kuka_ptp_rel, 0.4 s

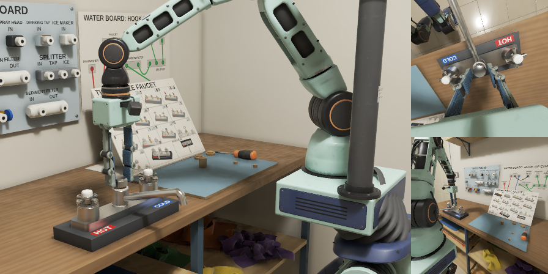R joints -42 29 -1 94 0 58 -137, 416 337 122, -1 -1 -100, 4 100 -1, 43. Torso joints 271. Base. Camera -403 1182 467, 55 -81 -21, -82 -57 1

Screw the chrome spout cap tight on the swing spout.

PTP_REL {A1 -1.13, A2 0.13, A3 -1.76, A4 -0.06, A5 1.34, A6 0.05, A7 -1.68}
GRIP(0.4)
